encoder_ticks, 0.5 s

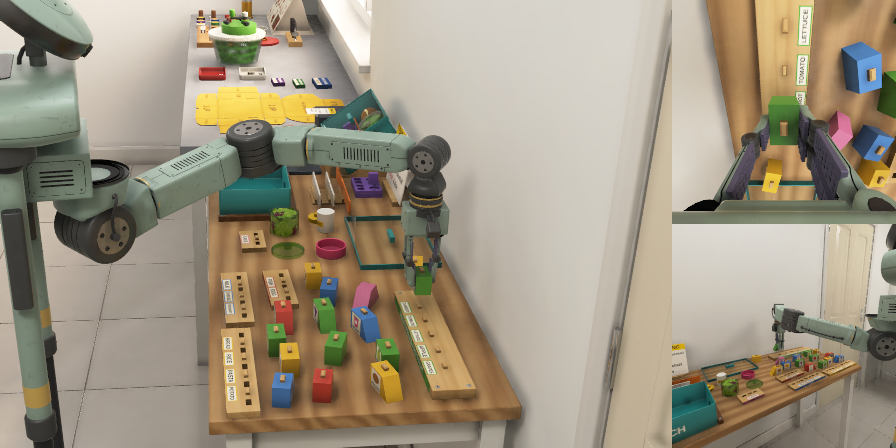R joints -32 102 90 71 79 94 59, 842 -40 92, 0 0 -100, -99 14 0, 31. Torso joints 593. Base. Camera 218 -1609 926, 25 88 -40, 96 -26 3
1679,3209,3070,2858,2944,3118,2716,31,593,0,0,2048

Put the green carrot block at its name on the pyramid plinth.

1677,3204,3074,2864,2949,3110,2714,0,593,0,0,2048
